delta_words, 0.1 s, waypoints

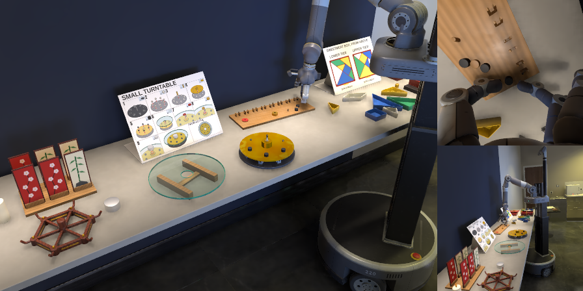R 403 938 1950, -10 99 6, 12 -4 99, 28, tips 0 -27 157, 30 124 157, 0 24 160, -30 123 159. Base. Camera 972, -2 53 85, 100 4 0

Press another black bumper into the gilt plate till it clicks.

R right 1 down 14 ccw 1 close 1t500500500i500499501m500500500r500503497 B500500500
